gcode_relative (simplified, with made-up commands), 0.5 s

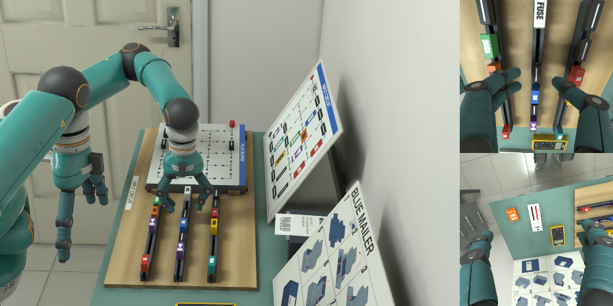R 372 -146 305, 0 0 -100, 0 100 0, 126, tips 0 -75 146, 12 74 147, -12 74 147. L 448 244 73, 1 -1 -100, 99 15 1, 45, tips 0 32 145, 12 -31 147, -12 -30 146. Base. Camera 730 -906 931, -13 84 -52, 99 16 2

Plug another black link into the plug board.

T2 G91 G1 X0.2 Y-0.2 Z-18.0 A0.0 B0.0 C0.0 S12.3
T2 M100 (thumb) 0.0 -17.7 -1.3
T2 M100 (index) 0.0 14.7 -0.9
T2 M100 (middle) 0.0 14.8 -0.7
